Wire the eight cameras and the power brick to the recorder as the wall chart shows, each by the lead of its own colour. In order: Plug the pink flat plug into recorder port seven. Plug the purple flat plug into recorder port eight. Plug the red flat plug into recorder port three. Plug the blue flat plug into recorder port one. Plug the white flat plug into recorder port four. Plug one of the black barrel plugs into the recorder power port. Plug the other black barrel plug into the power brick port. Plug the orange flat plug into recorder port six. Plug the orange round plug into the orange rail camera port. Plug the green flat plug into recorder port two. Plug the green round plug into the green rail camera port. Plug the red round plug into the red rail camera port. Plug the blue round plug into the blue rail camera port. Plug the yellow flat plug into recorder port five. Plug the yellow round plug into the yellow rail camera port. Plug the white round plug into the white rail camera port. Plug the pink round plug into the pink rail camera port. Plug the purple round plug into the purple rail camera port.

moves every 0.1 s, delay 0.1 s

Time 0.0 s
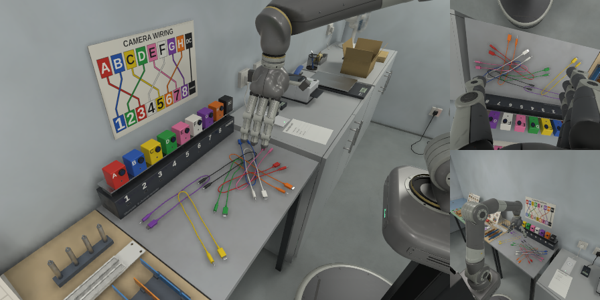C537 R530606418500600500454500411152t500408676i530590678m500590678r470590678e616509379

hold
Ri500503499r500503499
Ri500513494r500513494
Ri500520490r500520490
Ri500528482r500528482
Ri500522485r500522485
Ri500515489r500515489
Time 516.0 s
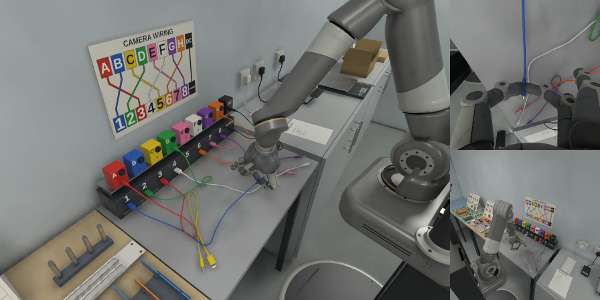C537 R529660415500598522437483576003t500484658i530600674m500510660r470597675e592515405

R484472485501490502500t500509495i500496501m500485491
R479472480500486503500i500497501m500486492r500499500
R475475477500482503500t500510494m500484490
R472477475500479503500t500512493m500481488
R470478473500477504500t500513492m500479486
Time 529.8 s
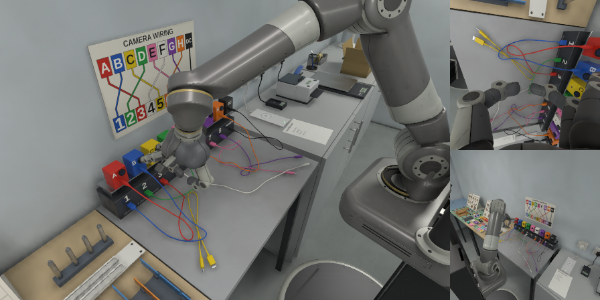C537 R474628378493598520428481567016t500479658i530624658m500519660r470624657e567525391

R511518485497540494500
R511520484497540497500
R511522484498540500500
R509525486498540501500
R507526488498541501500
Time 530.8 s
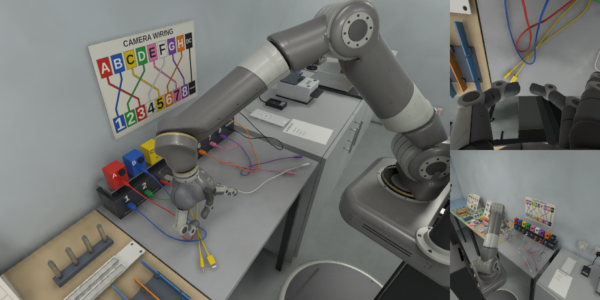C537 R483655363513599499568492573016t500479658i530624658m500519660r470624657e555535386

R504528495499525502500
R503526496500518502500
R502521498500513502500
R501514499500509502500
R501506501
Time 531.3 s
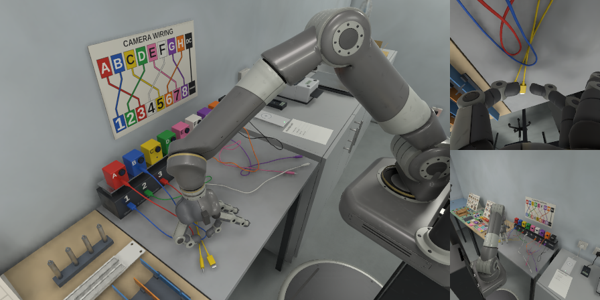C537 R484668362509599495589495545016t500479658i530624658m500519660r470624657e553537385

hold
hold
hold
hold
R503511499
R505522498
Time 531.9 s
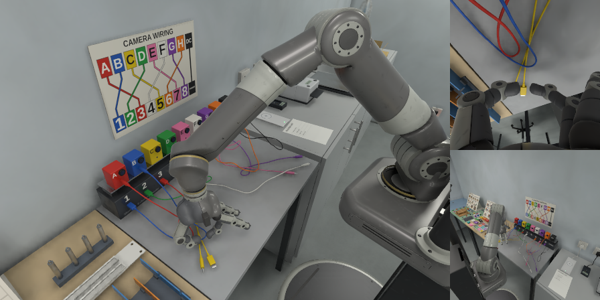C537 R485670362508600495589495545016t500479658i530624658m500519660r470624657e552538385

R504522499
R501515500500500500500
R500509501
R500507501
R500505500
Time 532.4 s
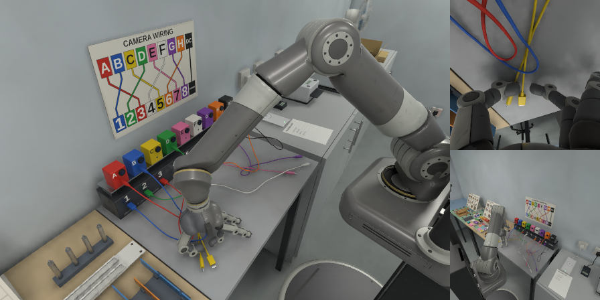C537 R486679361509599495589495545016t500479658i530624658m500519660r470624657e549542385

R501503500
hold
hold
R501502500t500504501m500496500
Rt500505501m500495500
Rm500495500
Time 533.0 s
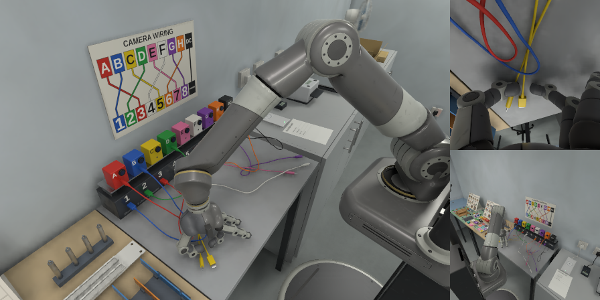C537 R486679361508600494589495545013t500481657i530624658m500517660r470624657e549542385

Rt500504501m500495500
Rm500495500
Rt500503501m500495500
Rt500503501m500495500
Rt500503501m500495500
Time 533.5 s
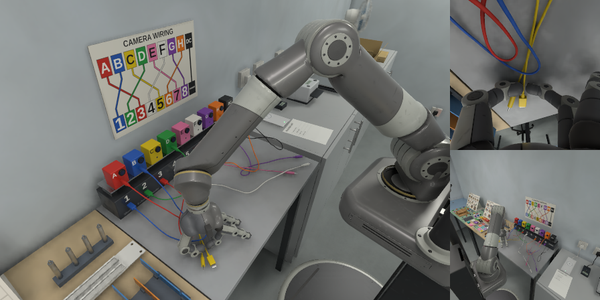C537 R486679361508600494589495545001t500486657i530624658m500510660r470624657e549542384

Rt500503501m500495500
Rt500499500m500494499
Rt500503498i500500499m500494496r500498502
Rt500506496i500496503m500489492r500493506
Rt500510495i500492506m500485490
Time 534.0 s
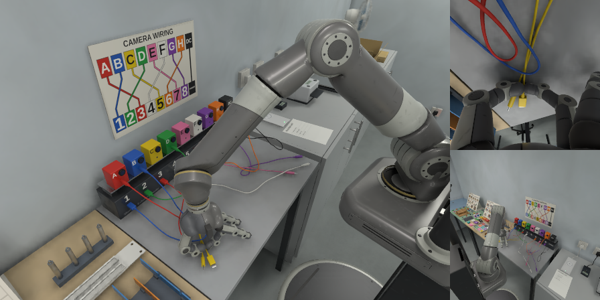C537 R486679361508600494589495545000t500486657i530622659m500507661r470624658e549542384

R501502501i500492506r500492506
Ri500495504r500492506
Ri500496503r500492506
Rr500492505
Ri500496503r500492505
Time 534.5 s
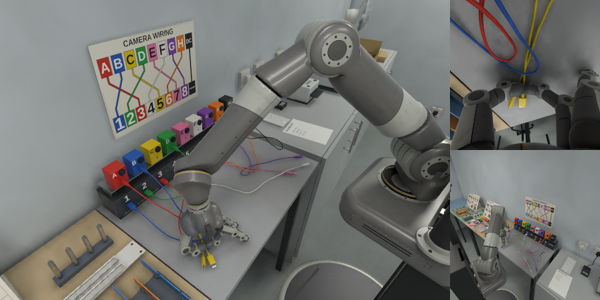C537 R486679361509599495589495545000t500487657i530612667m500507660r470612667e549542384

Rr500492505
R501500501r500492505
R502494501r500492505
R504488502499499500500r500494503
R509484505500497500500e511488508
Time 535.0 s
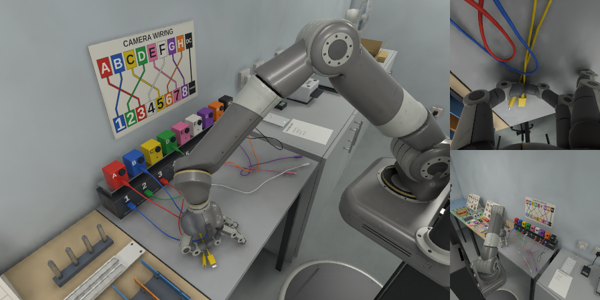C537 R487677362509599495589494545000t500488657i530609670m500507661r470600674e550540385

R515486510500494500500i500499500e513486510
R519491514499492500500r500498501
R521496517500490500500r500497501
R521499518500489500500
R519502517500490500500
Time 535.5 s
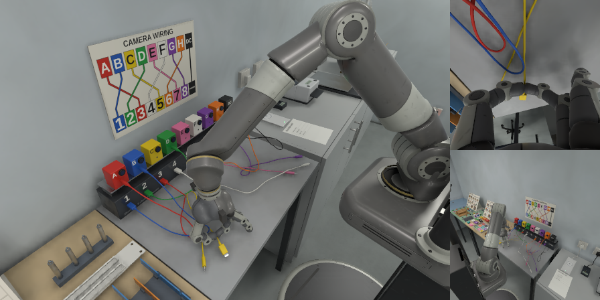C537 R496672369509600496581495558000t500488658i530602674m500507661r470596676e558533390

R516506516500492499500r500499500
R512509513500493499500
R508512509500496499500
R505511505
R502506502501499500500
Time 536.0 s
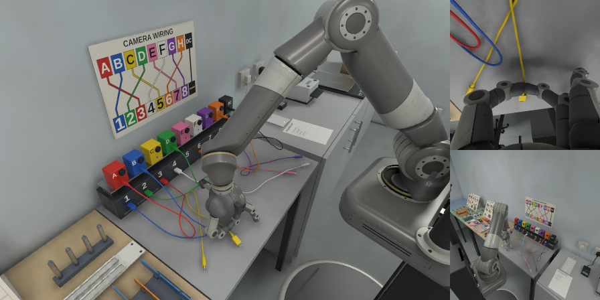C537 R503677376510599497574495568000t500488658i530602674m500507661r470594676e558533393

hold
R500501500
hold
hold
Ri500504498
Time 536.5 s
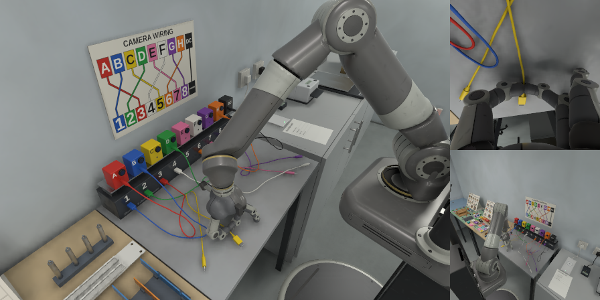C537 R503677376510599498573494568000t500488658i530602674m500507661r470594676e558533393

Rt500505497i500505497m500490493r500506497
Rt500496499i500520486m500503497r500519490
Rt500488501i500513491m500515499r500528483
Rt500486501i500516487m500517499r500521486
Rr500514489
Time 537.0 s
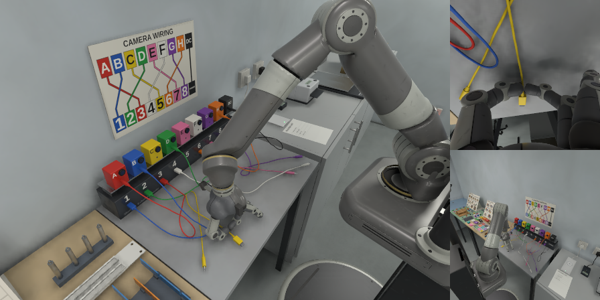C537 R503678376510599498573494568013t500480658i530617664m500517659r470618662e558533393

Rt500494500i500508493m500507501
Ri500505496
Ri500505496
hold
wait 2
R501494500498500499500i500502498
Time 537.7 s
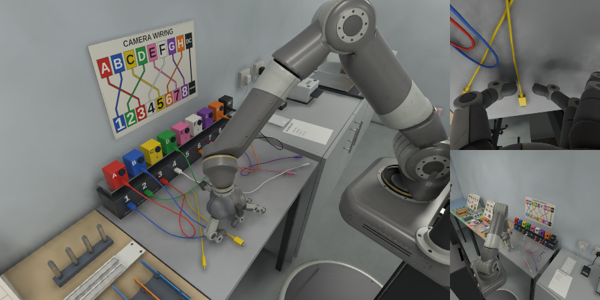C537 R503678376510599498573494568026t500474658i530623658m500524660r470624657e558533393

R501489499496500497500
R502486498495501496500
R503486496494501494500
R503489494492501492500
R504492494491502490500e493512518
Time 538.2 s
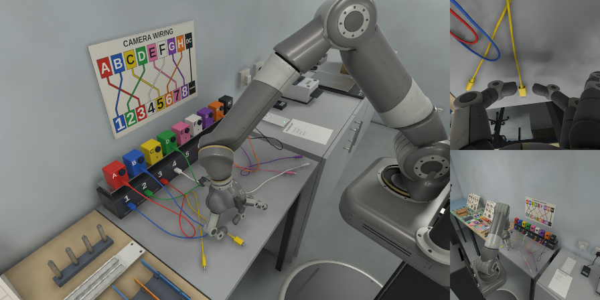C537 R504671374518598489573494568026t500474658i530623659m500524660r470624657e559533398

R505495494490502489500
R506497493489502489500
R507500493489502489500
R506502494491501490500
R504501497494500494500
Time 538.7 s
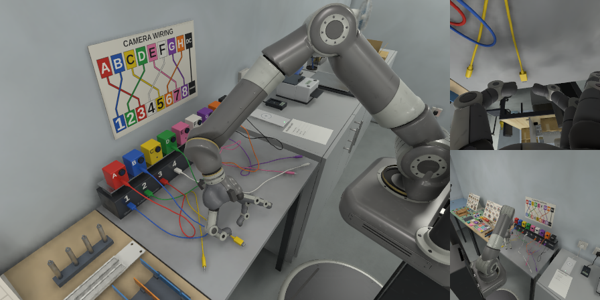C537 R508669370537588469574492566026t500474658i530623659m500524660r470624657e554542406

R502500499
hold
hold
hold
R500504499500496500500
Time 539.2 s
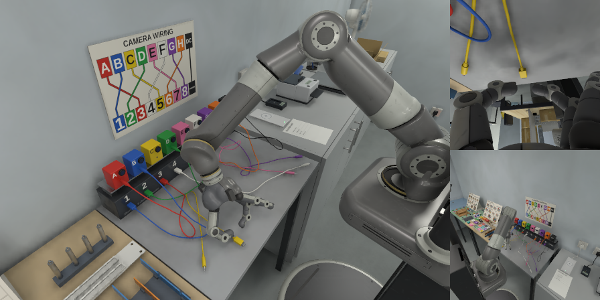C537 R509669369539586468574492567026t500474658i530623659m500524660r470624657e553543407

R500507498500491500500
R500507497501489499500
R501507497501490500500
R501510498500494500500
R501513500
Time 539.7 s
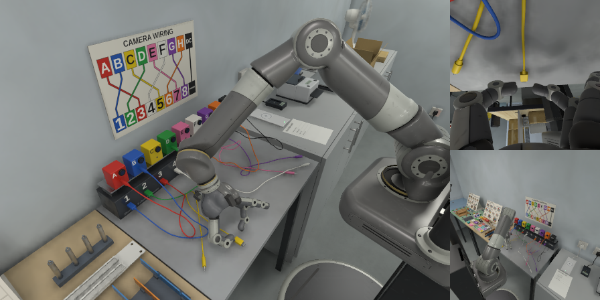C537 R509674368544586475562491578026t500474658i530623659m500524660r470624657e549547405

R500512500500499500500
R500508500
R500505500
R500503500
hold
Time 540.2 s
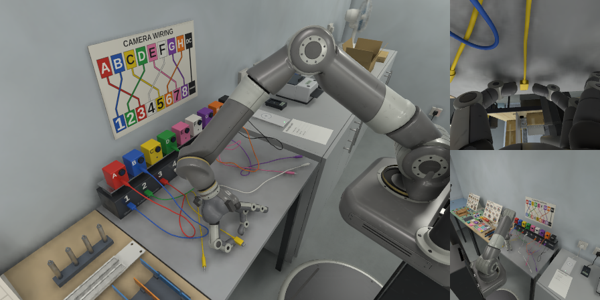C537 R509678368544586475561491578026t500474658i530623659m500524660r470624657e547550405

hold
Rt500504500i500502498m500496500
Rt500505500m500495500
Rm500495500
Rt500504500m500495500
Rt500503500m500495500
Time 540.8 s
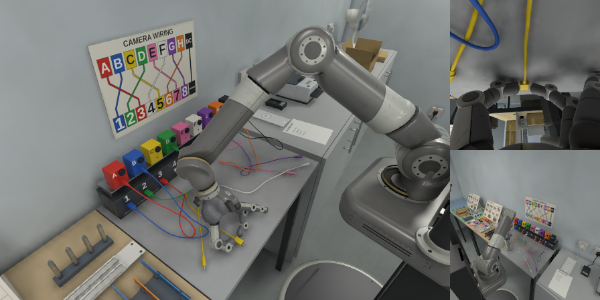C537 R509678368544586475561491578017t500478658i530622659m500519660r470624657e547550405

Rt500503500m500495500
Rt500503500m500495500
Rt500504500m500495500
Rt500500499i500502498m500497498
Rt500502498i500500499m500495497r500496503
Ri500498501r500493506
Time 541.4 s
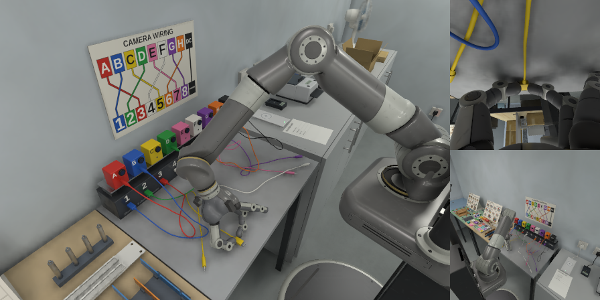C537 R509678368544586475561491578010t500481658i530622660m500514660r470624657e547550405

R500499500t500504498i500498501m500495498r500492506
R500496500m500494498r500494505
R500494500i500501500m500494497r500494505
R500491500t500505498i500501499m500493497r500494504
R500487500i500499500m500492496r500493505
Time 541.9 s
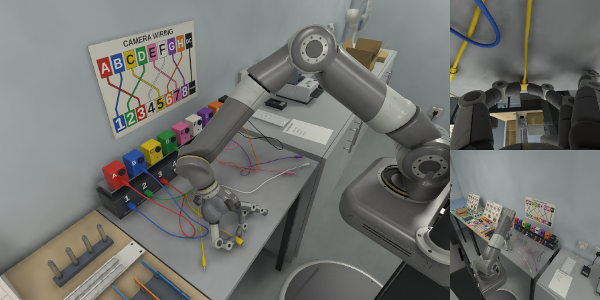C537 R509676368544586475561491578009t500481658i530616665m500513660r470615665e548548404

R500485500i500494504m500493497r500493505
R501483500i500492505r500492505e507492503
R501483500i500492505r500492505
R500485501i500492505m500493496r500495503
R500489500i500492505r500495502
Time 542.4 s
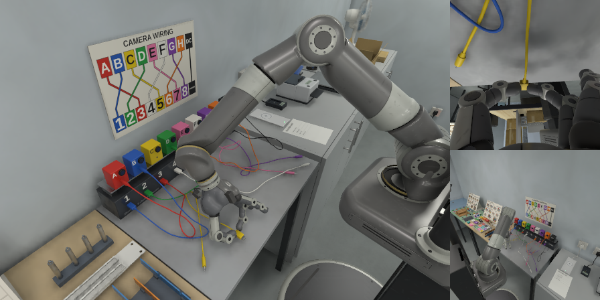C537 R509667368544586475562491578009t500481658i530608670m500514661r470604672e552543405

Ri500492505
hold
R500500500i500496502r500495502
hold
R501499501500499500500t500505497i500499500m500491495r500497502
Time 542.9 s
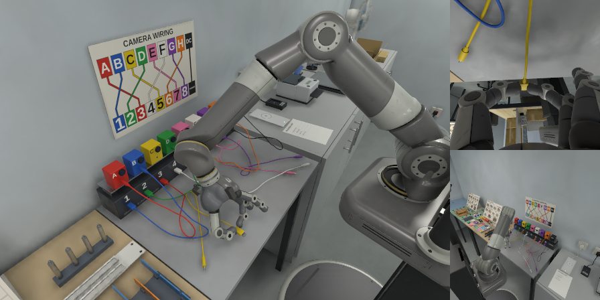C537 R509665368544586475561491578009t500481658i530598675m500514661r470598675e552543404

R502498506500494500500t500508496m500487493
R504495512500487501500i500499500m500487492
R507493517499481501500t500509495i500497501m500486492r500499500
R509492520499477500500t500511494m500483490
R509492522500475500500t500513493m500481488
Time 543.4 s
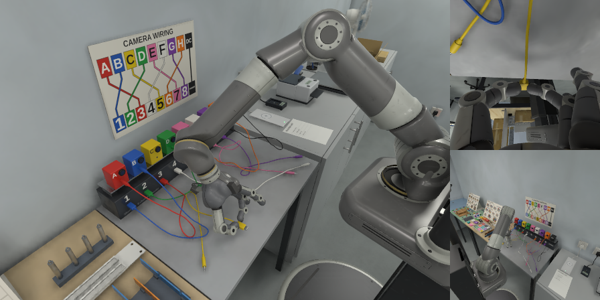C537 R512662376548587487538493592009t500481658i530596676m500513660r470595676e553541404

R508491523500474501500m500480488
R507491524500473501500t500514492i500501499m500479487r500502499
R506492525501473500500i500503499m500478486r500503499
R505493524501474500500t500515491i500504498r500504498e507493498
R503494524500474500500m500477485
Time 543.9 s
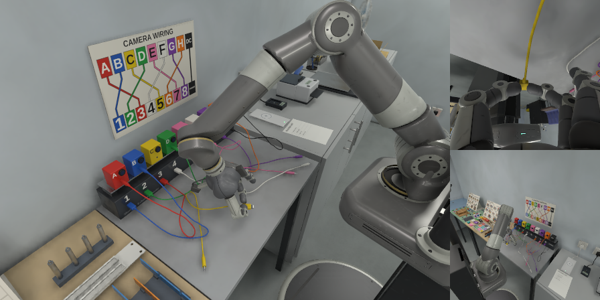C537 R515658388548587509493493600009t500481659i530597675m500513660r470597675e557536402

R502494525500473499500i500502499m500476485
R501495524500473499500t500516490m500476484
R500495524500474500500
R500495525500474500500t500517489i500499501m500475483r500499501
R500496525501474500500
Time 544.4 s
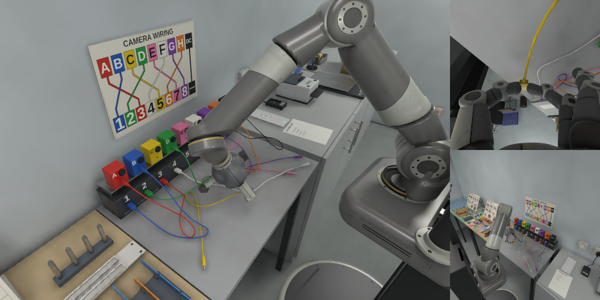C537 R515656403538587530445495583009t500481659i530600674m500513661r470599674e563531401

R499496525501474500500t500518489i500497501m500473482r500498501
R497496525500474500500
R496498525500474500500t500519488i500497501m500472481r500497501
R494499525500474499500e513492507
R491500525500474499500
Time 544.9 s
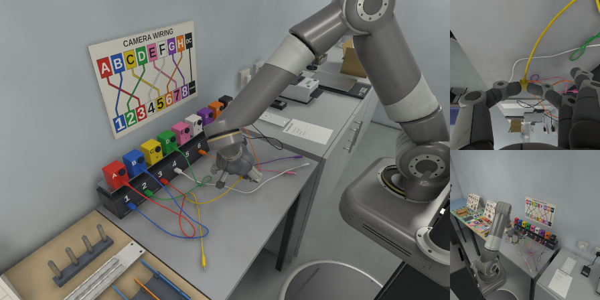C537 R513654417519587545411495546008t500481659i530596675m500513661r470596675e571525403

R488502526501474499500
R486503524501474499500
R485504523500474499500
R485505523500474500500
R483506523501475500500
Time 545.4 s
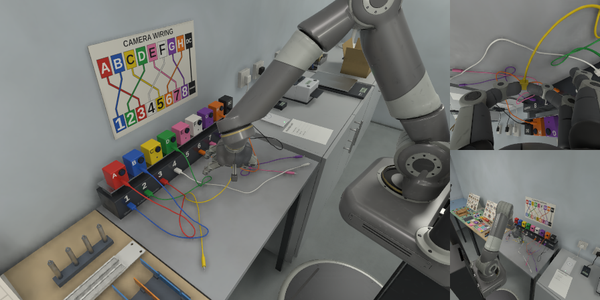C537 R505656431497587549400498496008t500481659i530595676m500513661r470596676e575524407

R480507521501476500500
R478509519501477500500
R478510516502479500500
R478510513502481500500
R478510511501482500500
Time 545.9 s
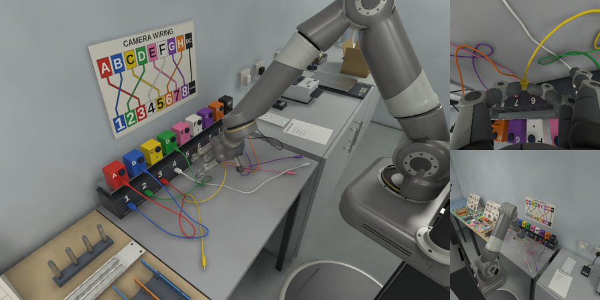C537 R493661441477586545412501453008t500481659i530595676m500513661r470596676e574527413

R479509509501482500500e497510515
R480508508501483500500
R481508506500484499500
R482507506500485500500
R483508505498484502500
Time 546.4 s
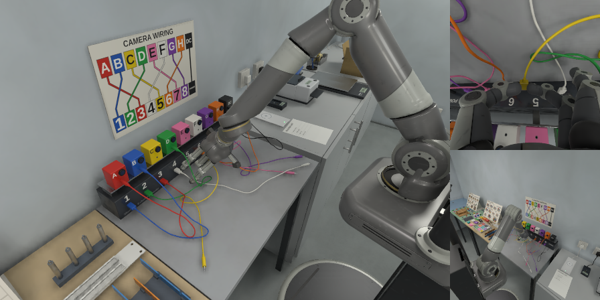C537 R482666445465586537432503427008t500481659i530595676m500513661r470596676e572533421

R485507505496483504500
R487507504494484505500
R488506504494486504500
R493503502496492503500
R497500501
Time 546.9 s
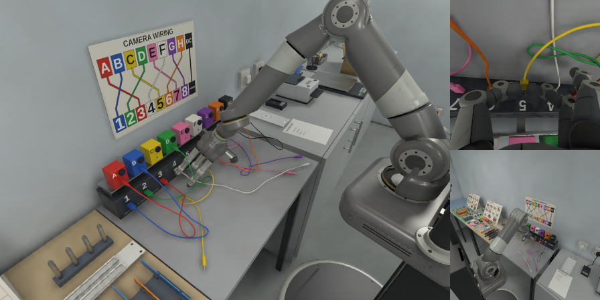C537 R474670447452586518455494411008t500481659i530595676m500513661r470596676e574537431

Rt500517488i500498501m500474482r500498501
Rt500514491i500496502m500479487r500496502
Rt500511493i500494503m500484490r500494503
Rt500509494i500497501m500486492r500497501
Ri500500499r500500499
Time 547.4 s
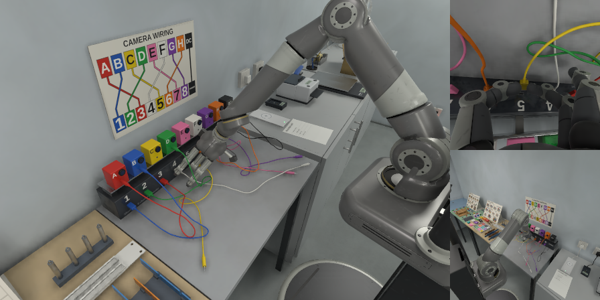C537 R473669447451585517455492411008t500481659i530591678m500513661r470591678e574538431

Ri500502499r500502499
R500500501
R496500504502499499500i500503499r500502500
R492499508504499498500
R492500507
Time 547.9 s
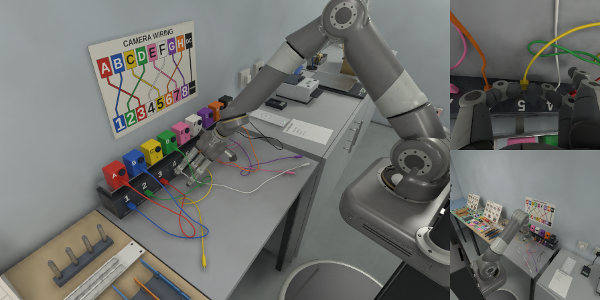C537 R472669448452585519456495410009t500481659i530593677m500513661r470594677e573539431

R494499505
R497499504
R497500503
R496500502
R495499503t500510494m500484491r500501499
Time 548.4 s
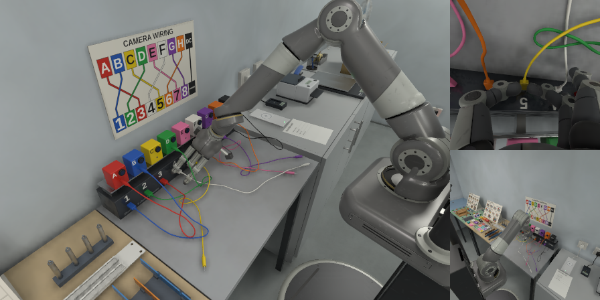C537 R470669450452586520456496410009t500481659i530594676m500514661r470594677e572540433

R496499504
R495499504t500512493m500481489
R494500504t500513492m500479487
R495500504t500515491m500476484
Rt500517490m500474482
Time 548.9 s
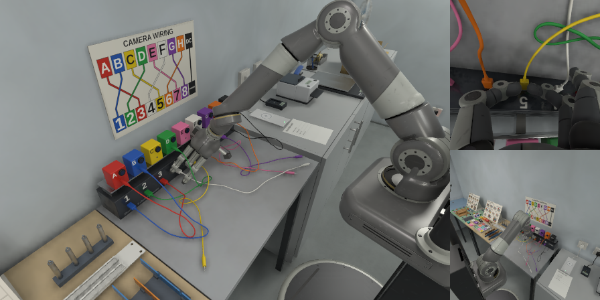C537 R468669451452586520456496410009t500481658i530594676m500514661r470595676e572542434

Rt500518489m500472480
R497500503
hold
hold
hold
R499500502499500498500
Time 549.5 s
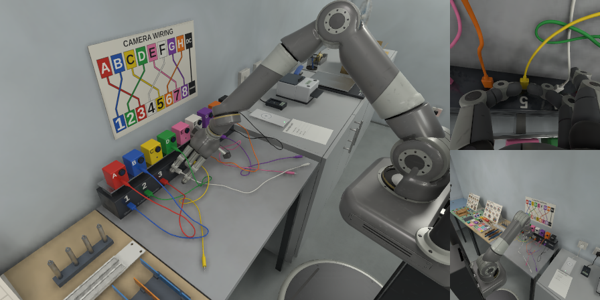C537 R468669451452586520457497410008t500482658i530594676m500514661r470595676e572542434

R500500501497500496500
R499500501
hold
R497501502
R496501503
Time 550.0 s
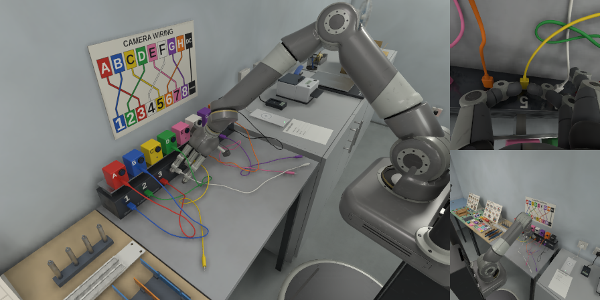C537 R468669451455588517457496410008t500482659i530594676m500514661r470595676e573544437

R495500504
R494500505
hold
hold
R494501504t500514492m500477486
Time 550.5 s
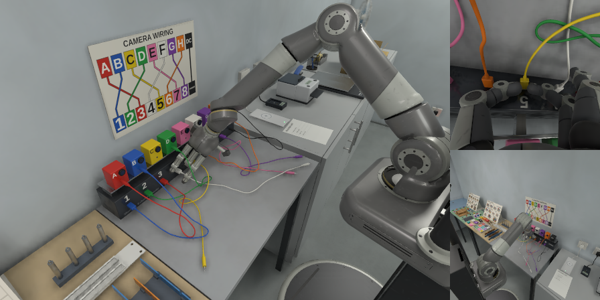C537 R468669452455588517458496410008t500482659i530594676m500514661r470595676e573544438

Rt500505497m500491496
Rt500499500m500501500
Rt500498500m500502500
Rt500496500m500504500
R496500503t500495500m500504500r500499500
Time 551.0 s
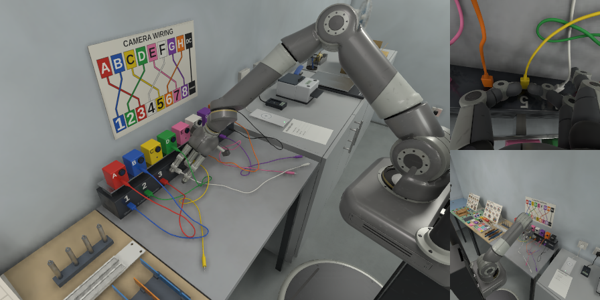C537 R467669452455588516459496409010t500481658i530594676m500515661r470596675e574545438

Rt500497500m500504500
Rt500498500r500498501
R498499500m500501500
R505500492502507500500
R513500485503509501500r500498502
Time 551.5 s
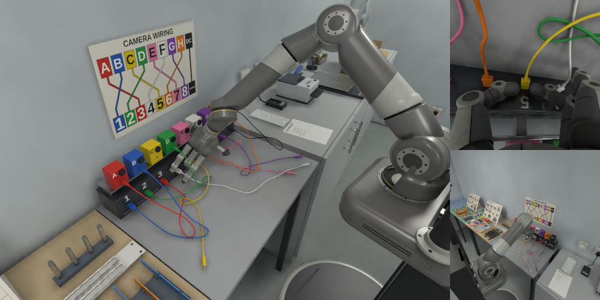C537 R468669452455588517458496409018t500478658i530594676m500519661r470597675e572543435

R512501486i500502499m500501500r500500501
R506502493501503500500t500501500i500510495r500509496
R502503499i500512494m500500499r500512494
Ri500516491r500516491
Rt500501500i500516490m500499499r500516490
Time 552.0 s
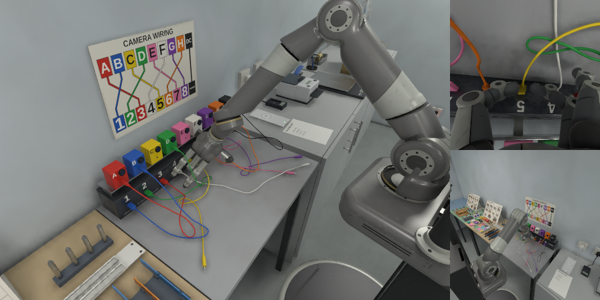C537 R471670447455587523452498413018t500478658i530604672m500520661r470604672e570538428

Ri500514491r500513491
Ri500510493r500508493
Rr500504496
Rr500504496
R500501500r500504496
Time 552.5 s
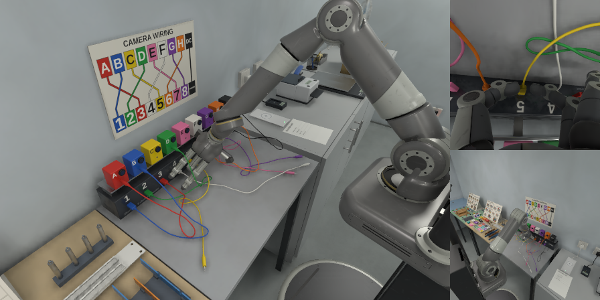C537 R471670447455587523452498413017t500478658i530620661m500519660r470616664e570538428

R500504501r500507494
R500506501
R500506501i500501499r500508493
R501505500i500502498r500505496
Ri500503497r500505496
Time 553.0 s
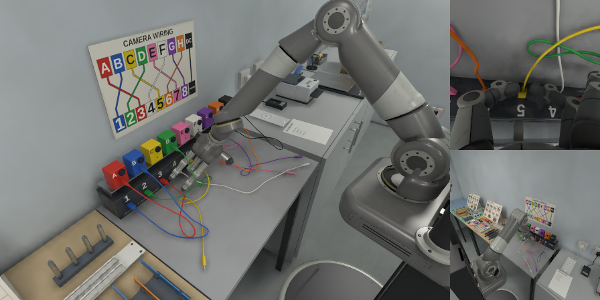C537 R471673448455587523452498413017t500479658i530621660m500519660r470620661e569540428

R500501500i500503497r500505496
Rr500503497
Rt500505500i500502499m500495500
hold
Rm500495500
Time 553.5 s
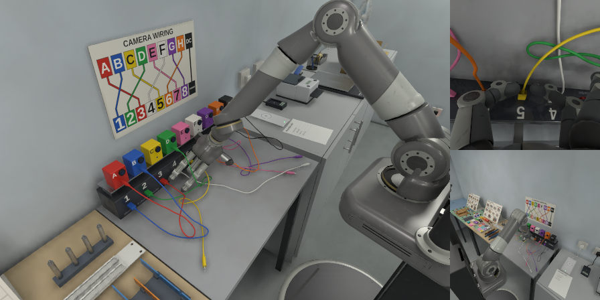C537 R471673448455587523452498413011t500481658i530625657m500516660r470624657e568540428

Rt500504500m500494500
Rt500504500m500495500
Rm500495500
Rt500500499m500498499
Rt500505496i500497502m500491495r500497503
